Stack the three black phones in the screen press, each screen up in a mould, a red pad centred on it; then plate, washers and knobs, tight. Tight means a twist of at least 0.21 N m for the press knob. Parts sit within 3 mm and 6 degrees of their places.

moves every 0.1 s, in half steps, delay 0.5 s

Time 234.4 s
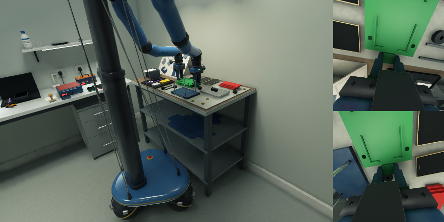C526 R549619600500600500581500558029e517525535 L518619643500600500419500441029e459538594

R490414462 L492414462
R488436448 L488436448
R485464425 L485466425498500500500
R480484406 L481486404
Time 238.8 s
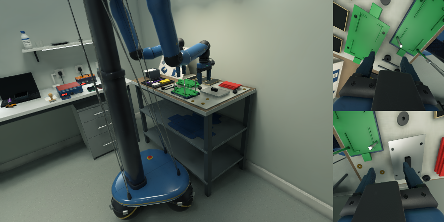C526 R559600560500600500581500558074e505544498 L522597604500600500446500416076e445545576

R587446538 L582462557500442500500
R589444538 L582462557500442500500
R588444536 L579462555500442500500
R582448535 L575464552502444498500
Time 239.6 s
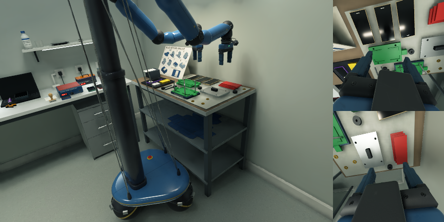C526 R598576577500600500581500558074e536523523 L557578629499600499531499405082e482525595

hold
hold
hold
hold
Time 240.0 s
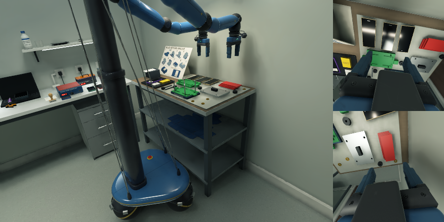C526 R611568582500600500581500558074e549506531 L569573637499600499557500418082e496507602

R500504500 L500504500
R498510500e500514500 L500512500e498514500
R498520500e500526500 L500522500e498528500
R498532500e500536500 L498532500e498538500
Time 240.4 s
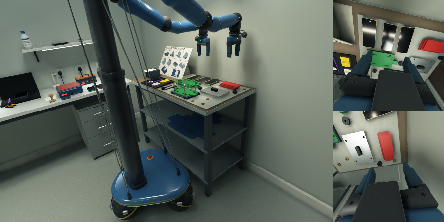C526 R611568582500600500581500558074e550505531 L569572637500600500558500419082e497506603

R500542500e500540500 L500540500e498540500
R500552500e500542500 L500552500e500542500
R500554500e500542500 L500554500e500542500
R500546500e500542500 L500546500e500542500
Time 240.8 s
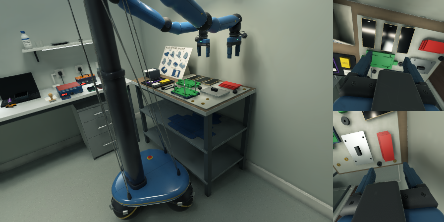C526 R611570582500600500581500558074e550506531 L569574637500600500558500418082e497507603

R500538500e500542500 L500538500e500542500
R500538500e500542500 L500538500e498544500
R500542500e500544500 L500544500e498544500
R500544500e500544500 L500544500e498546500
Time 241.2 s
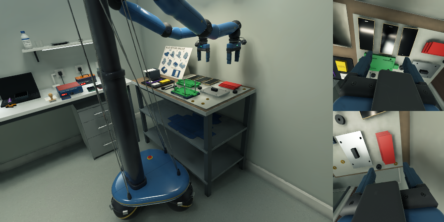C526 R611581582500600500581500558074e550515531 L569585637500600500558500418082e497515603

R500546500e500544500 L500544500e498546500
R500542500e500544498 L500542500e498546500
R500540500e500544498 L500542500e498544500
R498544500e500544498 L500544500e498544500
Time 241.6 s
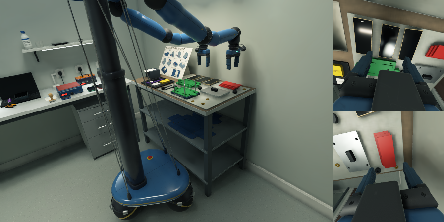C526 R611590582500600500581500558074e550524531 L569594637500600500558500418082e497525603

R498544500e500544498 L498544498e498544500
R500540500e500542498 L500540498e498544500
R500536500e500544498 L500536500e498544500
R500530500e498546498 L500530500e498546500
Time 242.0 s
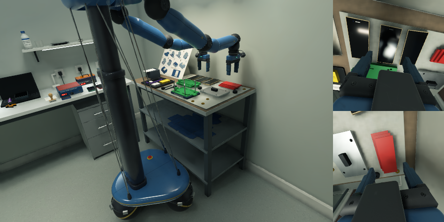C526 R611600582500600500581500558074e550534531 L569604637500600500558500418082e497535603

R500522500e498534498 L500522500e498532500
hold
hold
R498500498 L498500500
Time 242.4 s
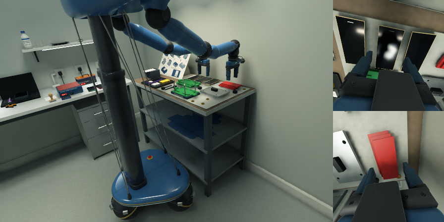C526 R611610582500600500581500558074e550544531 L569614637500600500558500418082e497544603

hold
hold
R496512501 L496514499
R491524503 L494526501
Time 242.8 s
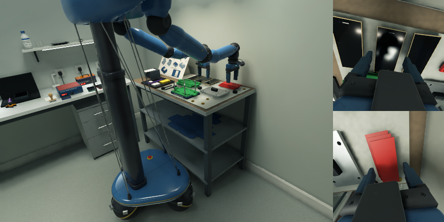C526 R611613582500600500581500558074e550551531 L569617637500600500558500418082e497551603

R492530501 L494530501
R496526499 L498526502
R498516500 L500516500
hold
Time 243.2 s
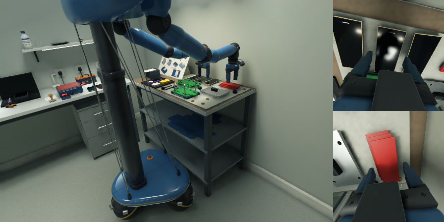C526 R611614582500600500581500558074e550551531 L569618637500600500558500418082e497551603

R500500500
R500500498500500500471 L500498500500500498475
hold
L498500500500500500500
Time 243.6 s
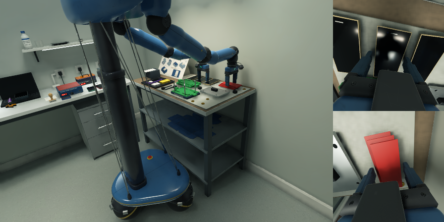C526 R610619582500600500581500558074e549551531 L568624637500600500558500418082e497551603

hold
hold
hold
hold
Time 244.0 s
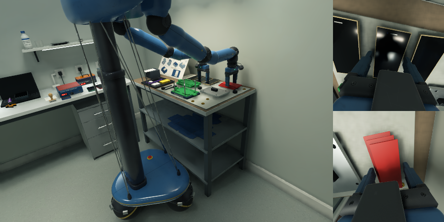C526 R610620582500600500581500558074e549551531 L568624637500600500558500418082e497551603

L500500500
hold
hold
R500496500 L500496500
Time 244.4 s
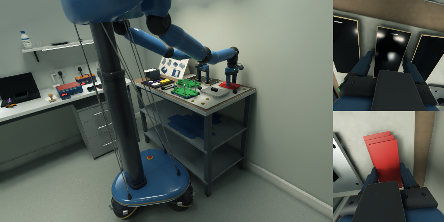C526 R610620582500600500581500558057e549551531 L568624637500600500558500418075e497551603

R500486500e500488500 L500486500e500486500
R498470500e500472500 L500472500e502468500
R498458500e500460500 L500458498e500458500
R498448500e498460498 L498446498e498462498
R498446500e498462498 L498444500e496464499
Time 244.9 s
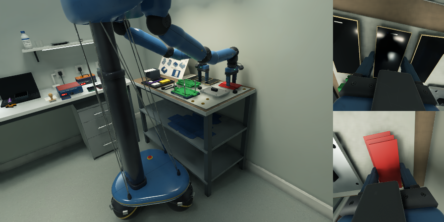C526 R610620582500600500581500558057e549551531 L568624637500600500558500418069e497551603

R500454500e500462498 L498452500e498462500
R500460500e500460500 L498460500e500460500
R500462500e500460500 L500460500e500458500
R498460500e500460500 L500460500e502458500
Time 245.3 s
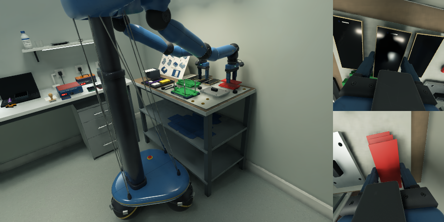C526 R610614582500600500581500558057e549546531 L568619637500600500558500418069e497546603

R498458498e500462498 L500458500e500458500
R498460498e500462498 L498460498e500460500
R500460500e500460500 L498460498e500458500
R500460500e500460500 L498458500e500460500
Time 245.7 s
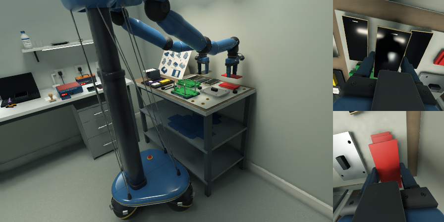C526 R610603583500600500581500558057e549537531 L568607637500600500558500418069e497537603

R500464500e500460500 L500462500e502458500
R498474500e502462500 L500474500e504458501
Re500478500 Le502474500
hold
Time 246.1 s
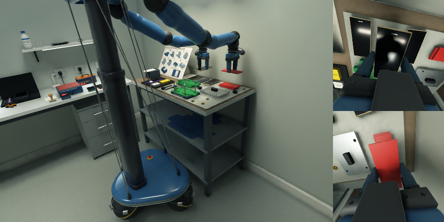C526 R610594582500600500581500558057e549528531 L568598637500600500558500418069e497528603

hold
hold
hold
L485496479500514500500
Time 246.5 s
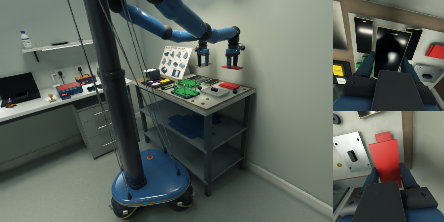C526 R610587582500600500581500558057e549519531 L568592637500600500558500418069e497519603

L470496459500528500500
L455496436500542500500
L446494421500552500500
L439496414500558500500
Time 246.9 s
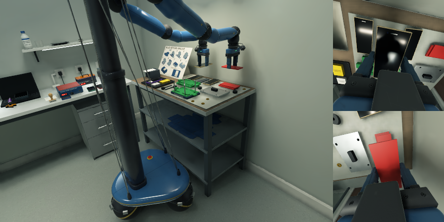C526 R610588583500600500581500558057e549519531 L568592637500600500558500418069e497518603

R496498497 L437496411500562502500
R474498496 L437496411500564502500
R449500492 L439496412500562502500
R421500486 L437496409500562500500
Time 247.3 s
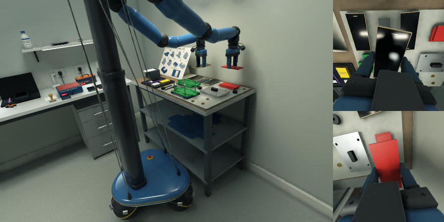C526 R610588583500600500581500558057e549518531 L561591627501600500536500407069e489531597

R403498483 L437498409500562500500
R396498482 L437498411498562502500
R396498482 L439498414498560502500
R397500484 L447502423500552500500
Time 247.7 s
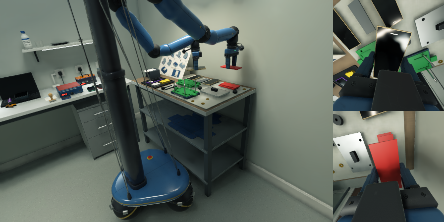C526 R606588582500600500581500558057e547522530 L547591608500600500490500400069e474546585

R403500485 L457506437500544500500
R425500488 L469508453500534502500
R449500492 L479512468500522502500
R474500496 L489522482500512500500
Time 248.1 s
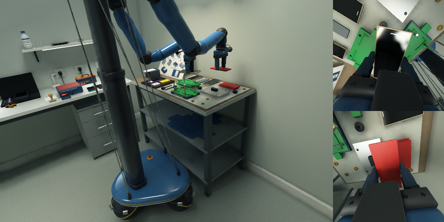C526 R585587578501600500581499558057e532539523 L533590589500600500446500416069e460554576

L493536491498506500500
R500500502 L497554493498504500500
L497570495500504500500
L497572495
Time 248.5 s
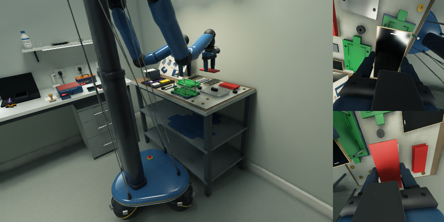C526 R567587575501600500581499558057e519548516 L525592576500600500423500436069e449557571

L497566495500502498500
L497554495
L496540497500502500500
L498520498
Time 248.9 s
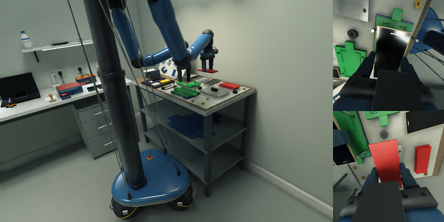C526 R565588575500600500581500558057e517549515 L523602574500600500420499440069e445558571

hold
hold
hold
hold
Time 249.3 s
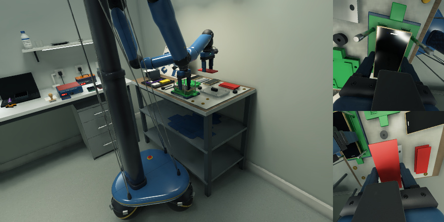C526 R565588575500600500581500558057e517549515 L523616573500600500419500441069e443558570

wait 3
L500502502
L499510504
L500514502
L502512500500500500511
L500506500
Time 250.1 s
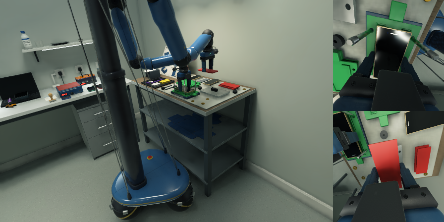C526 R565588575500600500581500558057e517549515 L523618573500600500419500442069e443558570

L500502500
hold
hold
hold
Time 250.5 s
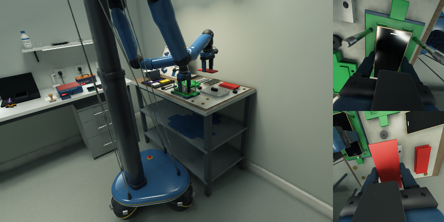C526 R565588575500600500581500558057e517549515 L523620573500600500419500442069e443558571

hold
hold
L498476502
L499450504500500500466
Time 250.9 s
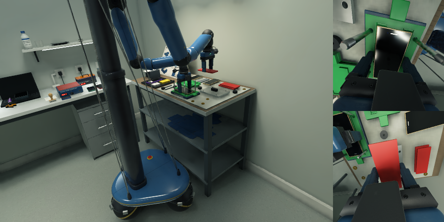C526 R565588575500600500581500558057e517549515 L523621573500600500419500442080e443558571

L500426512
L499412522
L497410534
R496500499 L497416544
R478502499 L497438558
R454506497 L497464572
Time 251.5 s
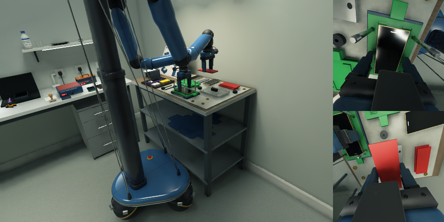C526 R565588575500600500581500558057e517549515 L523615574500600500419500442080e443558571

R430510497 L495486584
R412512496 L493498594
R406512495 L493516596
R404514495 L493530594
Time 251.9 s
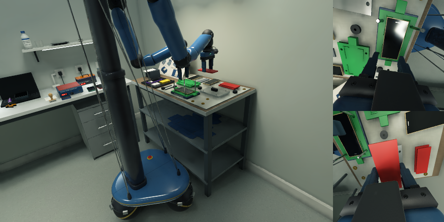C526 R565588575500600500581500558057e517549515 L522596581500600500419500442046e445558572

R406518495 L496538590
R412524494 L496544590
R432540495 L494546588
R454560497 L494544588
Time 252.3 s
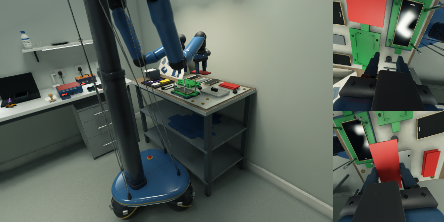C526 R551590575501600500581499558057e509553510 L522592599500600499419499442046e449557576

R474576500 L497546585
R488580500 L498548577
R494566499 L497542556
R496544499 L498530536
